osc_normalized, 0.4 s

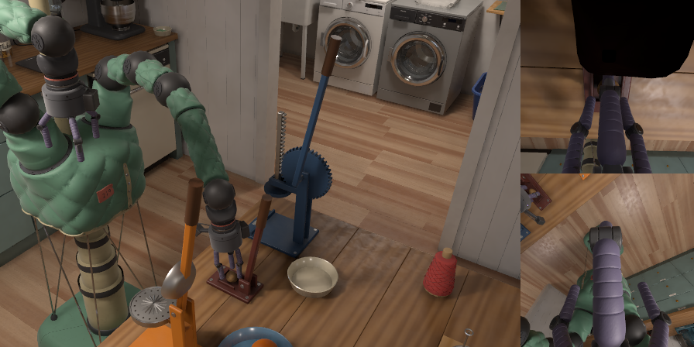R 444 -308 458, 0 0 -100, 0 -100 0, 102. L 688 -80 47, 14 1 -99, 50 -87 6, 41. Camera 1273 -895 1008, -44 72 -54, 84 54 2

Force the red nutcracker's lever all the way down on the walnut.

[0.000, 0.000, 0.000, 0.000, 0.000, 0.000, -1.00, -0.007, 0.007, 0.449, -0.010, -0.156, 0.000, 0.05]
